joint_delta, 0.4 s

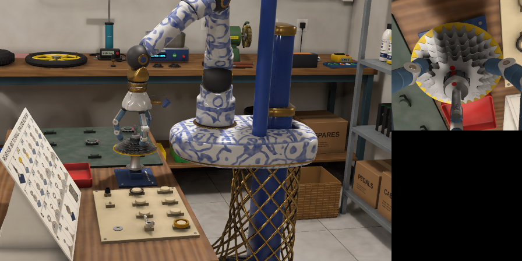R joints -79 25 -49 115 24 50 -29, 378 243 131, 2 -1 -100, 69 72 0, 78, tips 0 -47 147, 41 23 146, -41 23 147. Torso joints 518. Base. Camera 602 2030 689, -22 -93 -28, -98 21 4

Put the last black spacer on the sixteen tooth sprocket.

R456464448467463568545477t500510500i492495500m509495500 B500500500
